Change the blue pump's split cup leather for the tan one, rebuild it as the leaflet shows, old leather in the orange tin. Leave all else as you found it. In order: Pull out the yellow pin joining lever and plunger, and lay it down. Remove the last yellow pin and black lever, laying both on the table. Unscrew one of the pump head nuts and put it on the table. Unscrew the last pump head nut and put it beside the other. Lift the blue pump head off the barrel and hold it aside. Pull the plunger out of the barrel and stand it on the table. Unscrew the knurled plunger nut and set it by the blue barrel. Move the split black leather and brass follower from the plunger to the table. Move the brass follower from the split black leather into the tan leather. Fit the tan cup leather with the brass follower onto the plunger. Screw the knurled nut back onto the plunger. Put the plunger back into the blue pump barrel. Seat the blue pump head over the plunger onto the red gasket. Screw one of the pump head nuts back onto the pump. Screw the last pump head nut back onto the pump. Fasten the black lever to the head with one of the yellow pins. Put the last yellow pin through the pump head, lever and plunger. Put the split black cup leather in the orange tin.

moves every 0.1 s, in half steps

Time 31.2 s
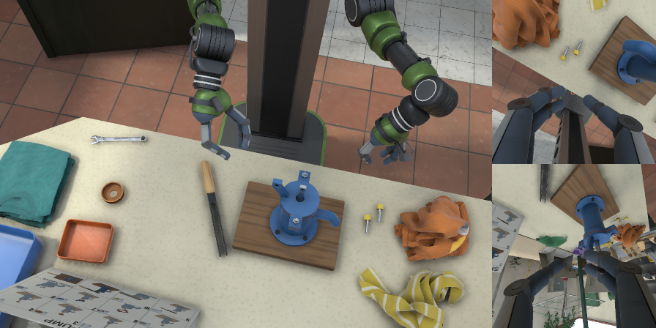C563 R490738383543571445579500562030t500476646i512523647m488523646e466725506 L580766392499600493403497476026t500522645i512479647m488479647e575725482

Lt500503501i500498501m500497501
Lt500515505i500485504m500485504
Lt500530505i500469504m500466504
Lt500541501i500455500m500459501
Lt500537496i500465497m500462496
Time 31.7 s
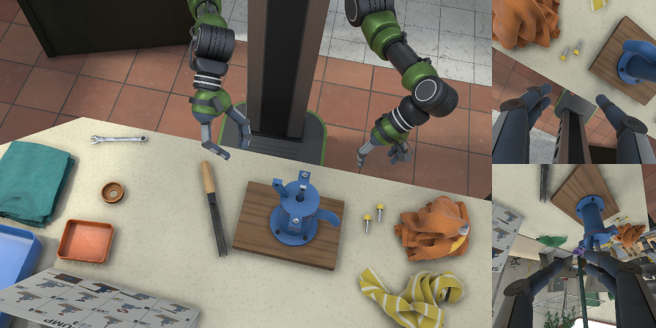C563 R490738383543571445579500562030t500476646i512523647m488523646e466725506 L580766392499600493403497476083t500550651i512450652m488450652e575725482

Lt500525495i500476495
hold
hold
hold
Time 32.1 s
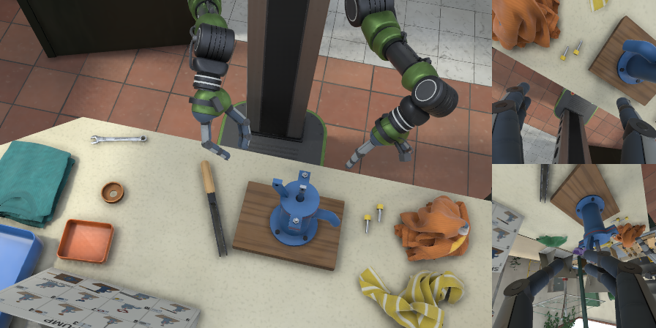C563 R490738383543571445579500562030t500476646i512523647m488523646e466725506 L580766392499600493403497476126t500574646i512427647m488427647e575725482

L484482496t500492500i500508500m500507500
L466464489t500489500i500511500m500511500
L437442477t500489499i500511499m500510499
L414436471501500502500t500490499i500510499m500509499
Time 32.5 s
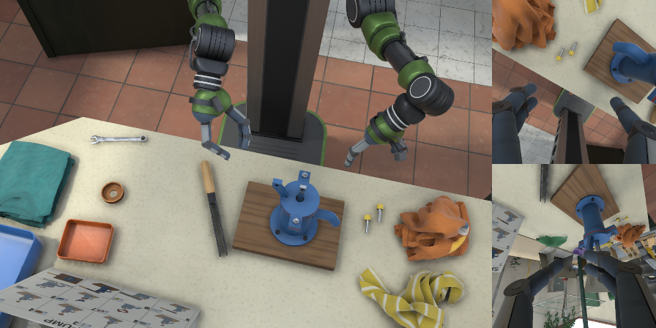C563 R490738383543571445579500561030t500476646i512523647m488523646e466725506 L575761390499600493403497476107t500563646i512439647m488438647e576725481

L392452467500500515500t500490499i500511499m500510499
L377478471500500527500t500488500i500512500m500511500
L367502472498500538500t500489500i500511500m500512500
L368518476498500542500t500495500i500506500m500505500
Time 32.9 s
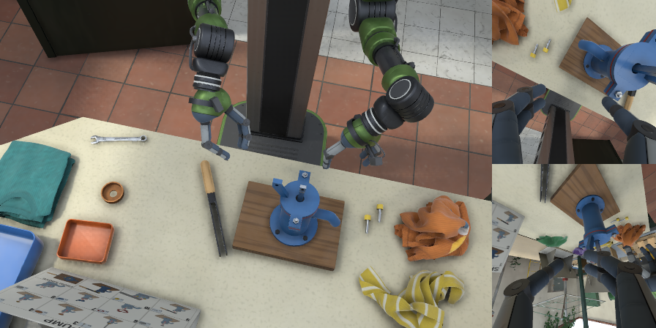C563 R490738383543571445579500561030t500476646i512523647m488523646e466725506 L555757384486599493404485476081t500550645i512452646m488451647e577725477

L386522481498500538500t500496500i500504500m500505500
L411520486498500530500t500497500i500503500m500502500
L444514493497500520500t500492500i500506500m500505500
Lt500498500i500502500m500502500
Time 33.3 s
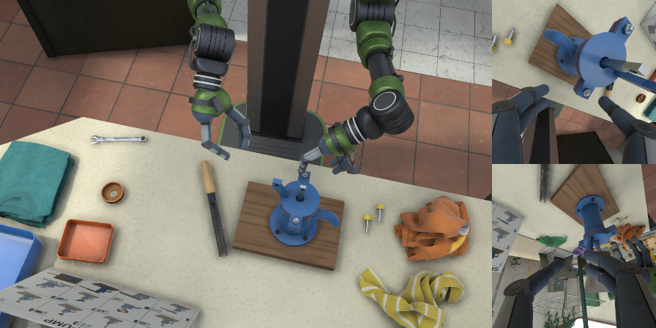C563 R490738383543571445579500561030t500476646i512523647m488523646e466725506 L541760382472596492407471477071t500544645i512457646m488455647e576725476

Lt500501500i500499500
Lm500499500
hold
hold
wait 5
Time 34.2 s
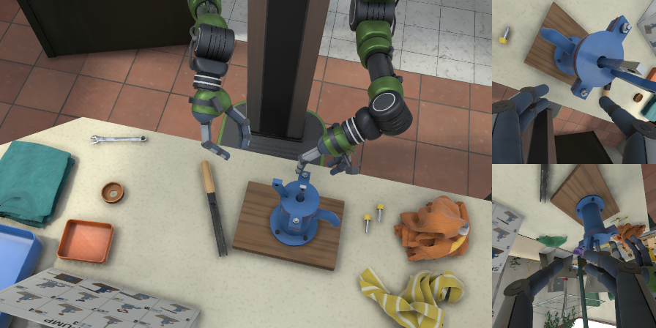C563 R490738383543571445579500561030t500476646i512523647m488523646e466725506 L541760382470595492408469477075t500546645i512455646m488455647e576725476

L499518502
L499536502
L497546503
L499540502
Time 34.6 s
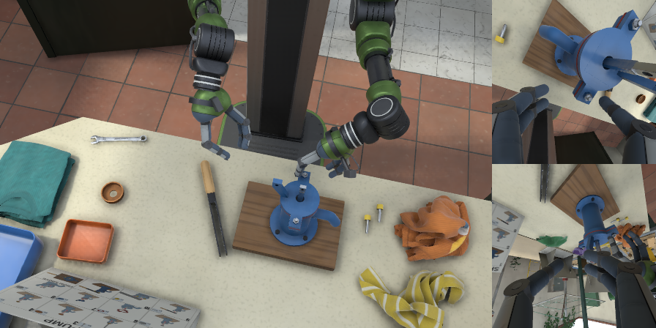C563 R490738383543571445579500561030t500476646i512523647m488523646e466725506 L540765382470595492408469477075t500546645i512455646m488455647e576725477

L499526502500500500500
hold
hold
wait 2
L501500502
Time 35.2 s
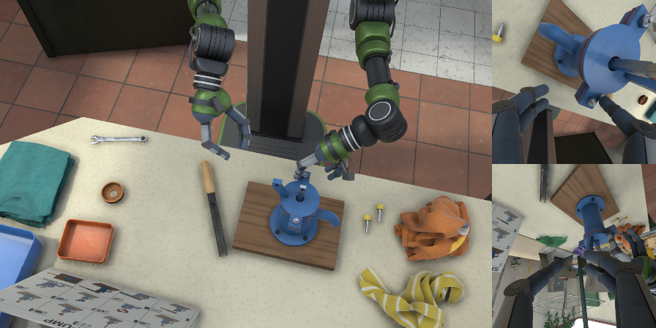C563 R490738383543571445579500562030t500476646i512523647m488523646e466725506 L540768382470595492408469477075t500546645i512455646m488455647e576725477

L504500501
L510500499
L514500498
L516500497
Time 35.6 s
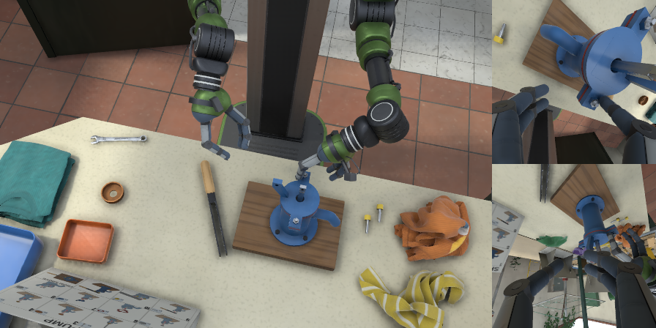C563 R490738383543571445579500562030t500476646i512523647m488523646e466725506 L542768382470595492408469477075t500547645i512455646m488455647e576725477

L516500497
L516498497
L516498497t500498500
L516498497t500497500
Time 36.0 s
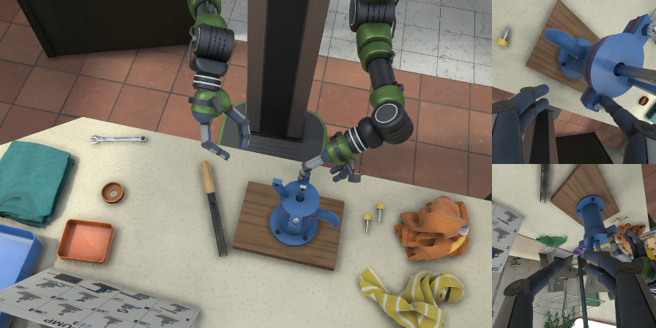C563 R490738383543571445579500561030t500476646i512523647m488523646e466725506 L544768381470595492408469477078t500550645i512455646m488455647e577725476

R501498502498500501500 L516500499t500496500
L517500501t500495500
L516500506t500494500
L515500510t500493500
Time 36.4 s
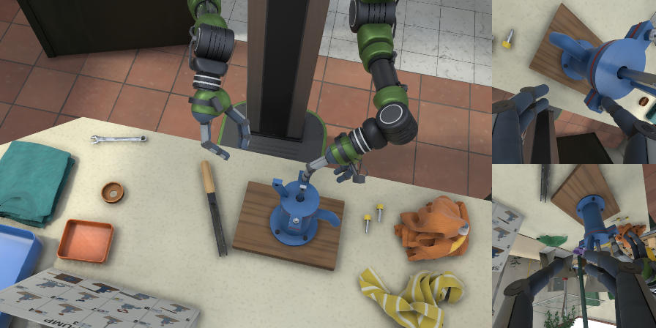C563 R490738383543571444579500562030t500476646i512523647m488523646e466724507 L546768380470595492408469477078t500549645i512455646m488455647e577725475

L513502515
L509502518t500493501
L506502521502502499500
L503502526
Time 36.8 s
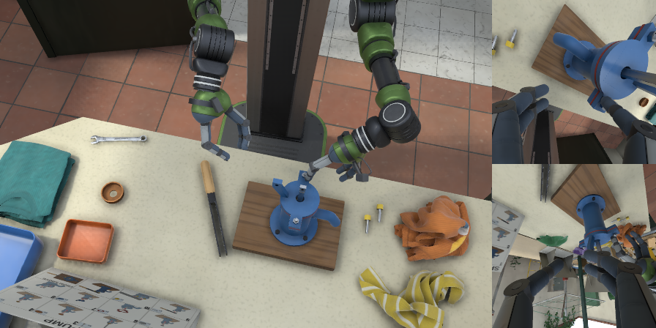C563 R490738382543571444579500561030t500476646i512523647m488523646e466724507 L548768381470595491408469476078t500550646i512455646m488455647e577725477

L500502529t500491500
L499498504500500500500
Lt500489500
Lt500489500
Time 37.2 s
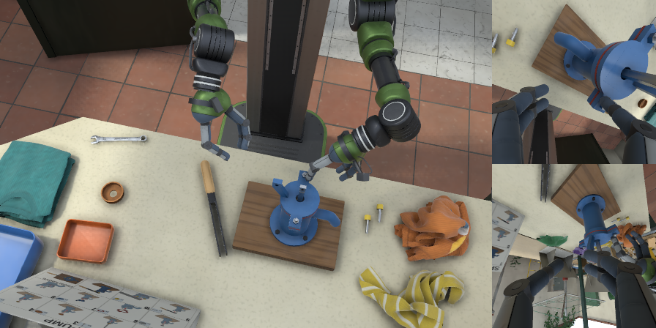C563 R490738383543571444579500562030t500476646i512523647m488523646e466724507 L548767381470595491409469474075t500546646i512455646m488455647e577725478

L501498504t500490500
hold
Lt500502500
Lt500506500
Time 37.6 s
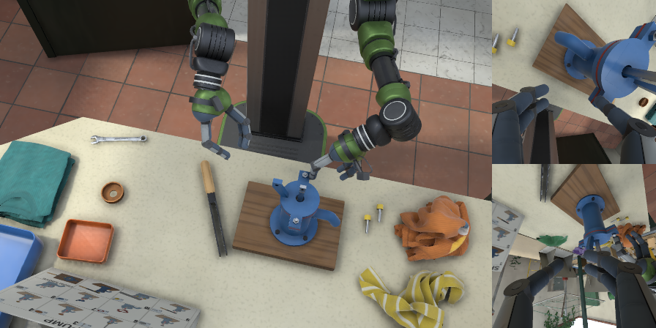C563 R490738383543571444579500562030t500476646i512523647m488523646e466724507 L548768382470595491408469475069t500540646i512455646m488455647e577725477

L497502497500504500500t500507500
L496504493500506500500
L489504491t500503500
L480502489t500504500
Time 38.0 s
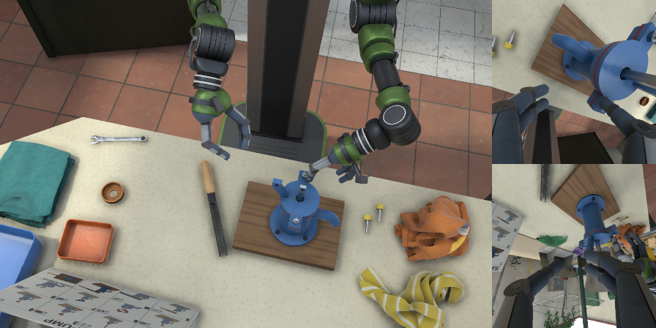C563 R490738383543571444579500562030t500476646i512523647m488523646e466724507 L547768380470595492408469477074t500545646i512455646m488455647e577725475

L471500494
L466500499
L468500511
L473500520
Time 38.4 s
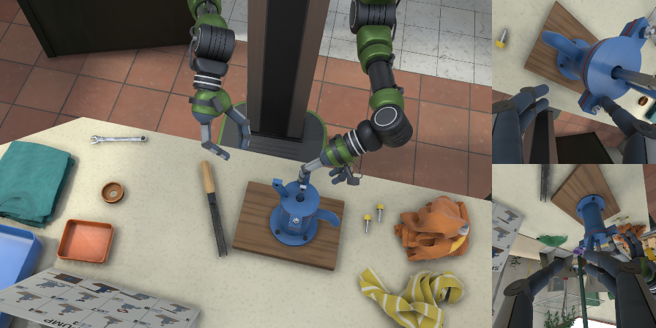C563 R490738383543571444579500561030t500476646i512523647m488523646e466724507 L542768380470595492408469478076t500548646i512455646m488455647e577725474

L481498520
hold
hold
Lt500499500
hold
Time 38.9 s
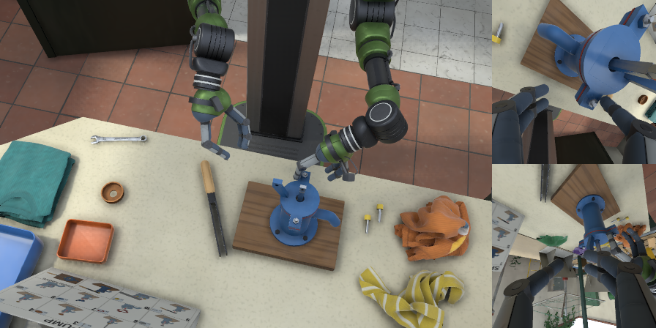C563 R490738383543571444579500561030t500476646i512523647m488523646e466724507 L541768382470595492408469478076t500548646i512455646m488455647e576725476

hold
Lt500499500
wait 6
L501500502
L504500501
L511500501
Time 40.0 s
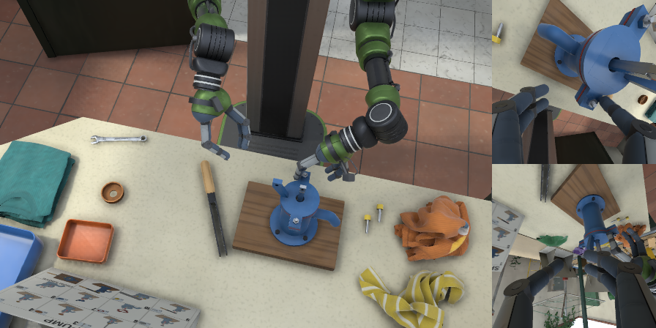C563 R490738383543571444579500562030t500476646i512523647m488523646e466724507 L541768382470595492408469478075t500547646i512455646m488455647e576725476

L515498500
L516498499
L516498497
L516500497
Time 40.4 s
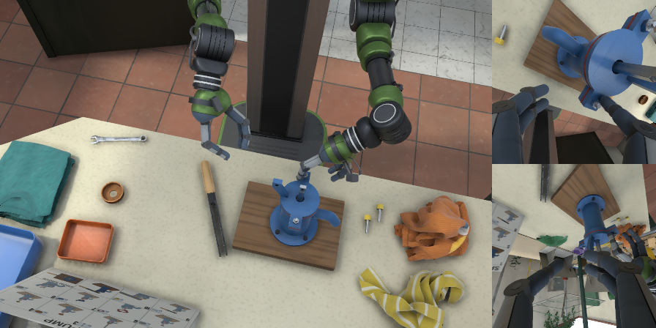C563 R490738383543571444579500561030t500476646i512523647m488523646e466724507 L543768381470595492408469478077t500549646i512455646m488455647e577725476

L516500497t500497500
L516500497t500496500
L517500501t500495500
L518500505t500494500
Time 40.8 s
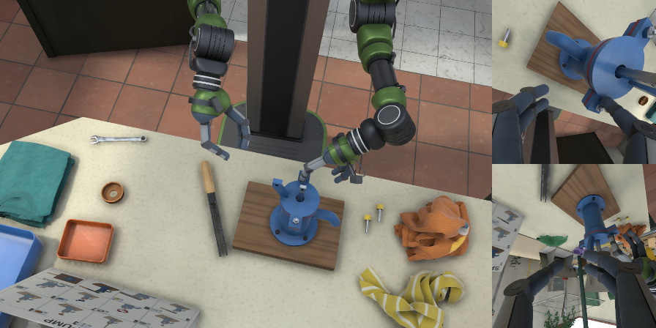C563 R490738383543571444579500561030t500476646i512523647m488523646e466724507 L545768380470595492408469477078t500550645i512455646m488455647e577725475

L517500510
L515500515t500493500
L511502518t500493500
L508502521t500493500
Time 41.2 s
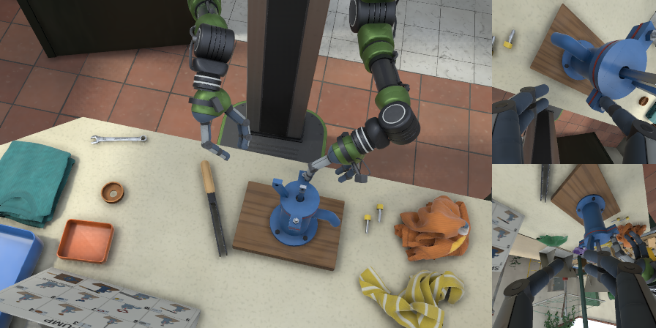C563 R490738383543571444579500562030t500476646i512523647m488523646e466724507 L547768381469595492408468477076t500548645i512455646m488455647e577725476

L505502524
L500502527
L496502530t500494500
L492504529
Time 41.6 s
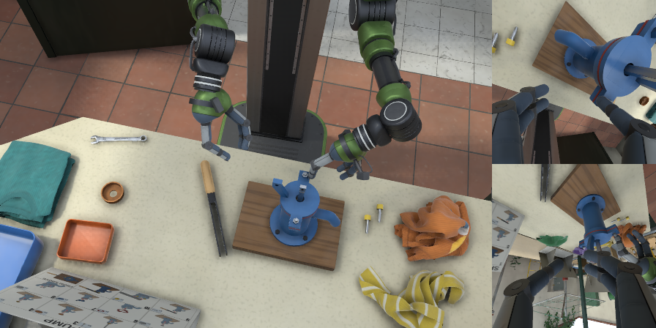C563 R490738383543571444579500562030t500476646i512523647m488523646e466724507 L548768383469595492408468476070t500542645i512455646m488455647e577725479

L489500520t500500501
L487502514501502498500t500501500
L486502508t500502500
L485502506t500504500
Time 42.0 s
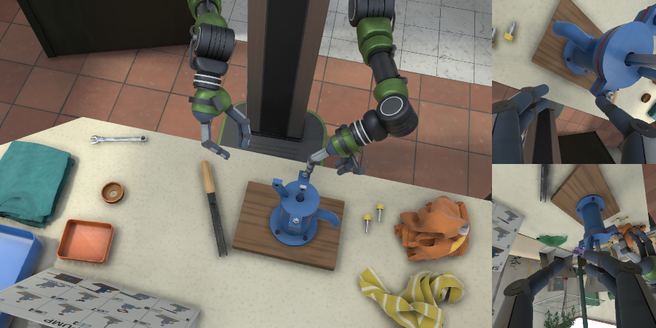C563 R490738383543571444579500562030t500476646i512523647m488523646e466724506 L547768386470595492408469477069t500540645i512455646m488455647e576725480

L483502505t500506501
L482502501t500507501
L480502497t500508501
L483502490t500508500
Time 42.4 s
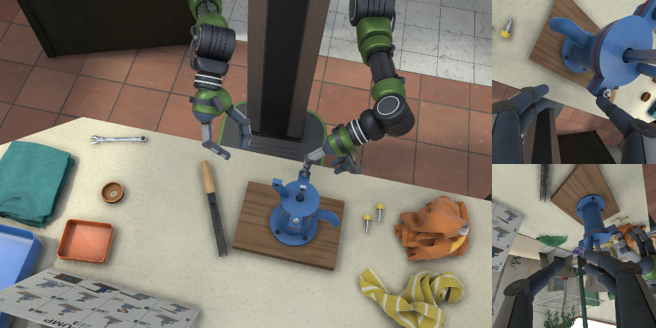C563 R490738383543571444579501562030t500476646i512523647m488523646e466724506 L545768386470595493408469478070t500542646i512455646m488455647e577725480

L485502485t500509500
L491500482
L497500482t500504500
L502498485
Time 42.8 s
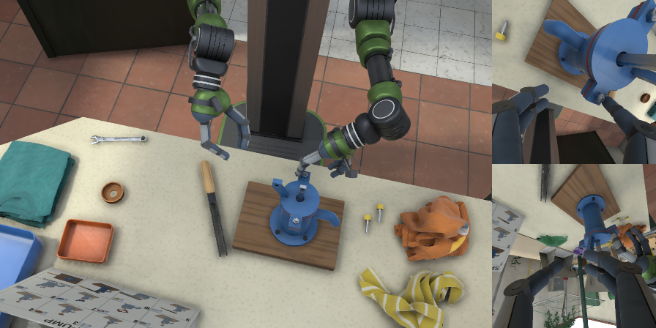C563 R490738383543571444579500561030t500476646i512523647m488523646e466725506 L542768384470595493407470478079t500551646i512455646m488455647e576725478

L505498488t500499500
L507498490t500498500
L507498490t500497500
L510500491t500496500
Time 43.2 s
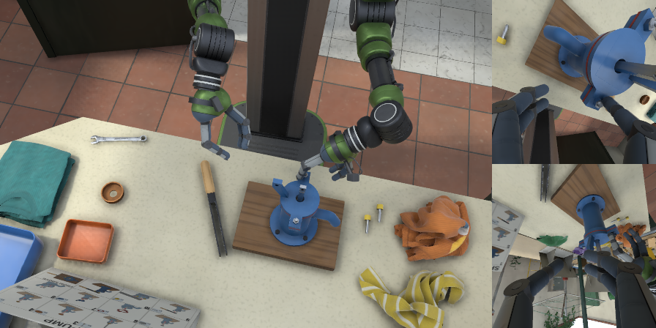C563 R490738383543571444579500561030t500476646i512523647m488523646e466724507 L543768382470595493407470478080t500552646i512455646m488455647e576725476

L514500492t500495500
L516500497t500494500
L518500503t500493500
L517500508t500493500
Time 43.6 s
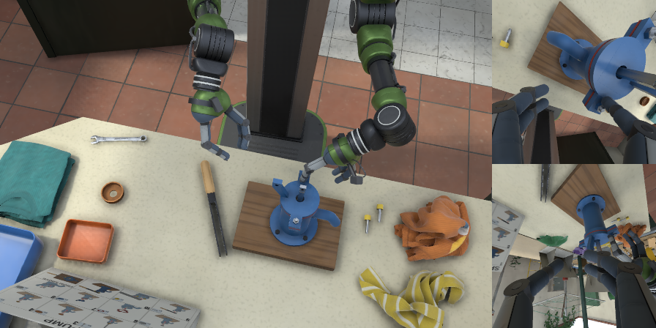C563 R490738383543571444579500561030t500476646i512523647m488523646e466724507 L545768380470595493408469477078t500550645i512455646m488455647e577725475

L516500512t500493500
L513500517t500492500
L510500520
L505500524
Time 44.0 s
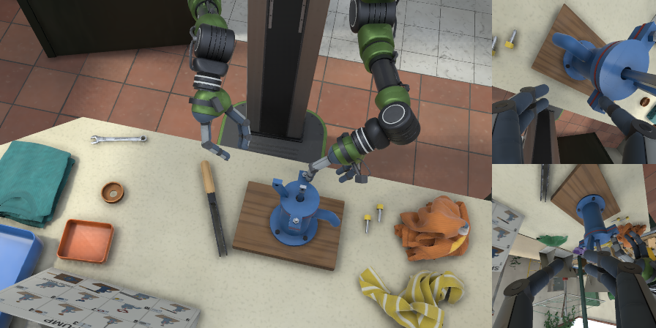C563 R490738383543571444579500562030t500476646i512523647m488523646e466724507 L548768381470595492408469476074t500545645i512455646m488455647e577725476

L501500527
L497502526
L493502525t500501500
L491502519
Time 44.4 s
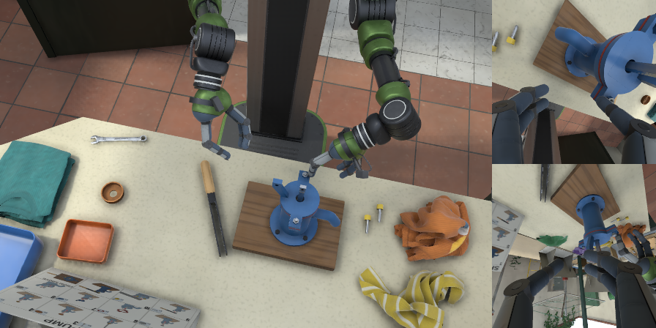C563 R490738383543571444579500562030t500476646i512523647m488523646e466724507 L548768384470595492408469477070t500542645i512455646m488455647e577725479

L488502516t500503500
L487502512
L484502511t500505500
L482502509t500507500
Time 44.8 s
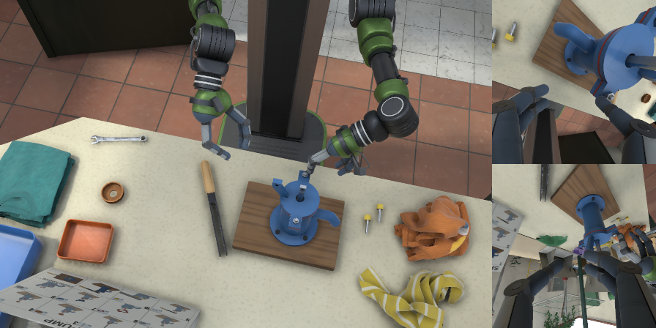C563 R490738383543571444579500562030t500476646i512523647m488523646e466724506 L547768386470595492408469477069t500540645i512455646m488455647e576725480

L479502506t500508501
L477502500t500510501
L479502493t500510501
L484500488t500508500
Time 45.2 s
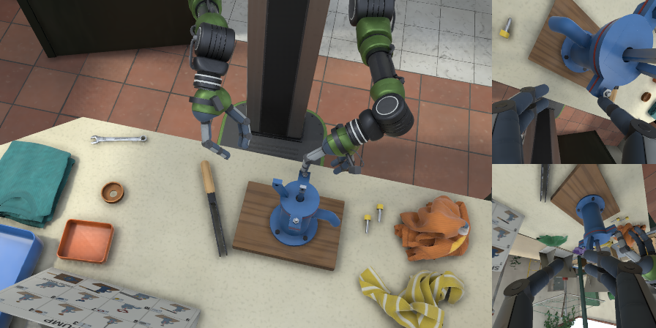C563 R490738383543571444579501561030t500476646i512523647m488523646e466725506 L544768386470595493408469478074t500546646i512455646m488455647e577725480

L489500484t500507500
L495500483
L498498486t500501500
L501498489t500498500
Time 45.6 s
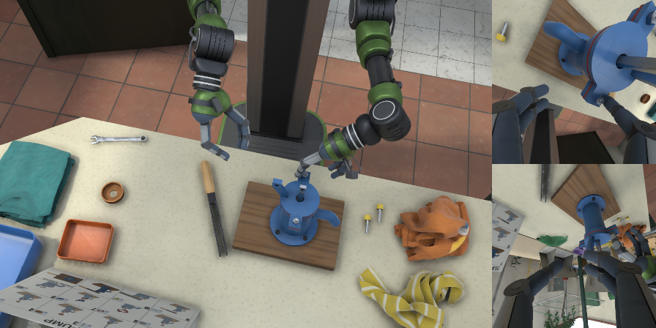C563 R490738383543571444579500561030t500476646i512523647m488523646e466725506 L543768383470595493407470478081t500552646i512455646m488455647e576725478

L504498491t500496500
L505498490t500495500
L509498489t500494500
L514500490t500494500
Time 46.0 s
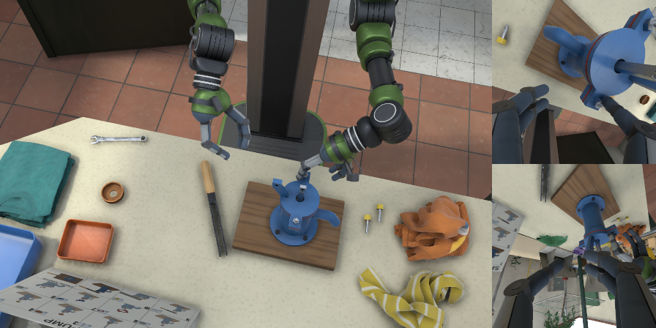C563 R490738383543571444579500561030t500476646i512523647m488523646e466724507 L543768382470595493407470478079t500551646i512455646m488455647e576725476

L517500493t500493500
L518500499t500493500
L520500505t500492500
L517500510
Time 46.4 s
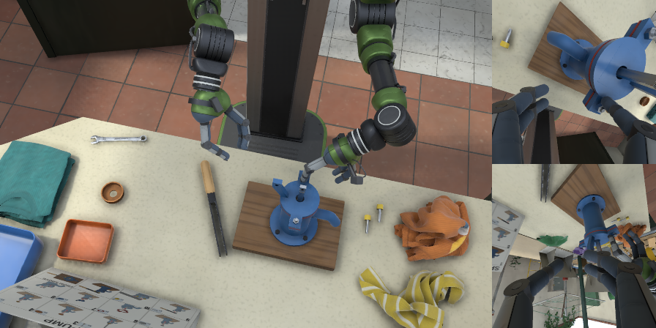C563 R490738383543571444579500561030t500476646i512523647m488523646e466724507 L545768380470595493408470477078t500549645i512455646m488455647e577725475

L515500515t500492500
L512500519t500493500
L508500521
L503500524
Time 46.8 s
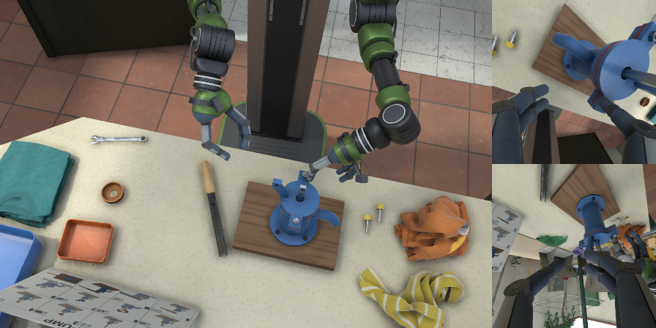C563 R490738383543571444579500562030t500476646i512523647m488523646e466724507 L548768381470595492408469476072t500544645i512455646m488455647e577725476

L499500525t500498500
L497502524
L493502521t500502500
L490502517t500503500
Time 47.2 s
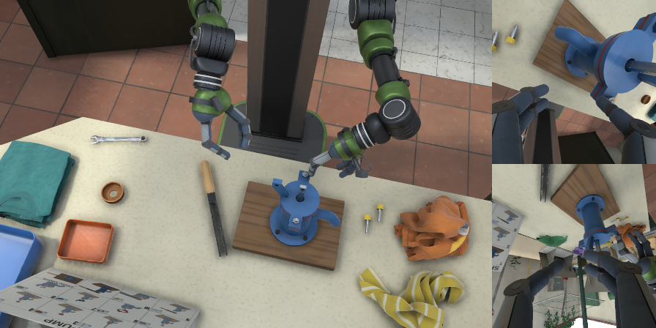C563 R490738383543571444579500562030t500476646i512523647m488523646e466724507 L548768384470595492408469477070t500542645i512455646m488455647e577725479

L488502516t500504500
L485502513t500505500
L482502511t500507500
L481502507t500508501
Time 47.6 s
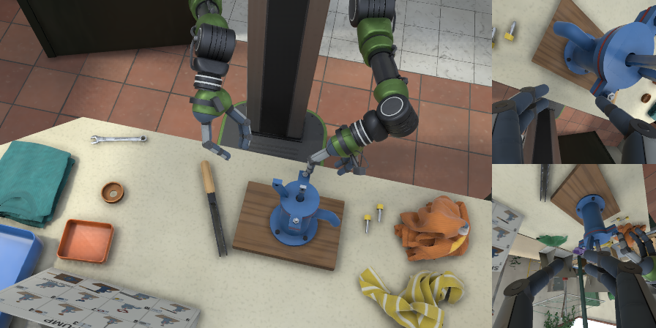C563 R490738383543571444579501562030t500476646i512523647m488523646e466724506 L547768386470595492408469477069t500541645i512455646m488455647e576725480

L478502502t500509501
L480502495t500510500
L483500490t500508500
L487500485t500507500
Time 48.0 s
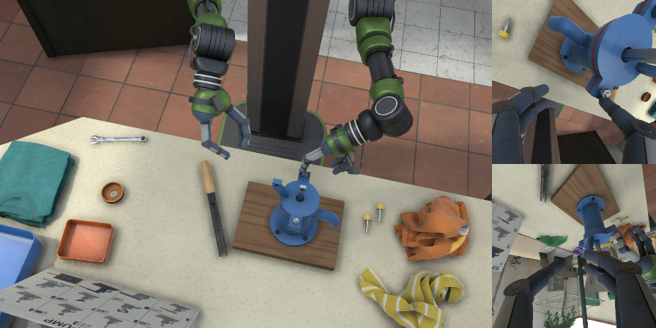C563 R490738383543571444579500561030t500476646i512523647m488523646e466725506 L544768386470595493407469478076t500548646i512455646m488455647e577725480

L492500486
L496500487
L499498488t500499500
Lt500498500
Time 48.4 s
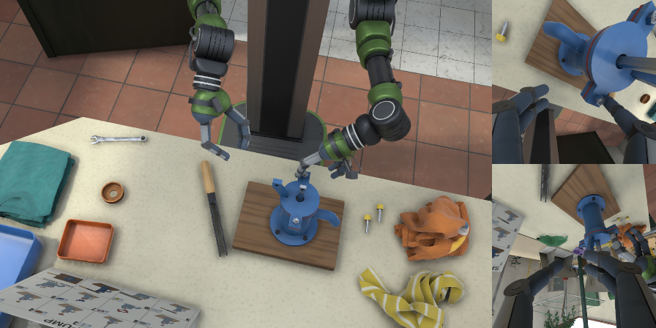C563 R490738383543571444579500561030t500476646i512523647m488523646e466724506 L543768383470595493407470477080t500552646i512455646m488455647e576725478

Lt500497500
Lt500496500
Lt500496500
Lt500495500
hold
L501498502t500499500i500507492m500506494
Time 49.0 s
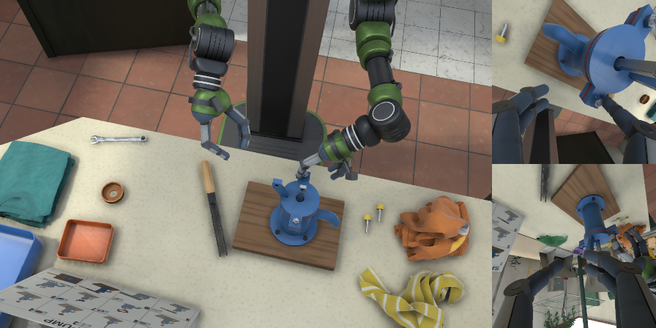C563 R490738383543571444579500561030t500476646i512523647m488523646e466724506 L542768383470595493407470477077t500549645i512455646m488455647e576725477

L494494500t500501500i500513484m500512486
L489488499i500512486m500513485
L487476498i500511492m500511490
L487468499499500498500i500510497m500510496
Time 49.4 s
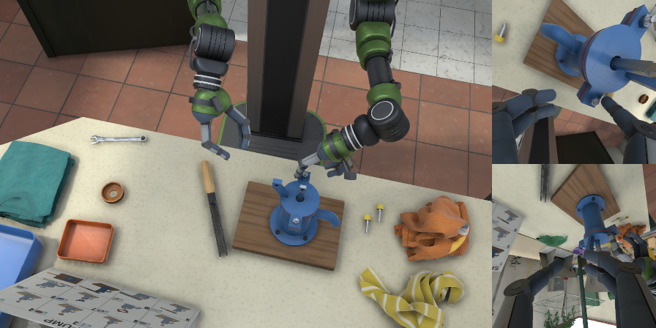C563 R490738383543571444579500562030t500476646i512523647m488523646e466724507 L541767382470595493407470477063t500550645i512470632m488469632e576725477

L487472499500504494500i500510499m500510499
L487480499501506489500i500512499m500513499
L485488498502508487500t500495500i500501499m500501499
L482492497502510487500t500499500i500501500m500500499
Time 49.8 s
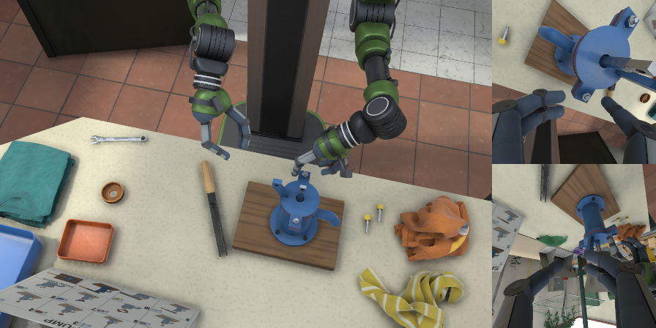C563 R490738383543571444579500561030t500476646i512523647m488523646e466724507 L539763382475597494406474479051t500549645i512481630m488481631e576725474

L480494497502510487500t500492495i500504500m500504500
L480496497502510487500t500488487i500504500m500504500
L480496497502510485500t500486485i500504500m500504500
L480496497502510485500t500488489m500502500
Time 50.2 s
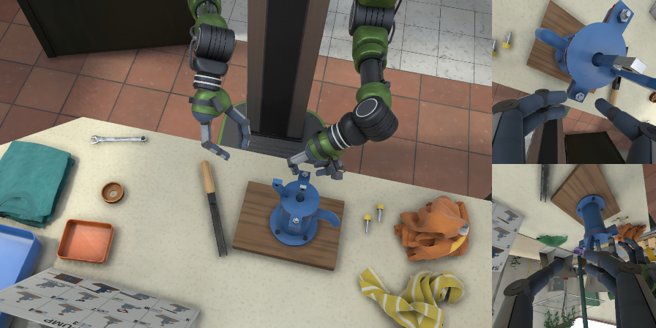C563 R490738383543571444579500561030t500476646i512523647m488523646e466724507 L536763381482598497403481484036t500536635i512483630m488483630e575725471

L480496497502510485500t500489494
L481498499502508487500t500490498
L485502500503506489500t500487499
L489506499502506491500t500498499i500502499m500502499
